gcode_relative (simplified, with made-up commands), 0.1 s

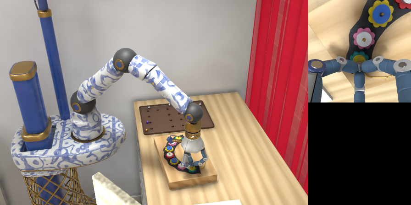R 493 -297 912, 1 1 -100, 76 65 1, 8, tips 0 -12 132, 11 6 132, -10 6 133. Base. Camera 245 -1366 1871, 8 85 -52, 99 -12 -4

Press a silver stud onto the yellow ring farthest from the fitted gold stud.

G91 G1 X0.0 Y0.2 Z-1.8 A0.0 B0.0 C0.0 S0.0
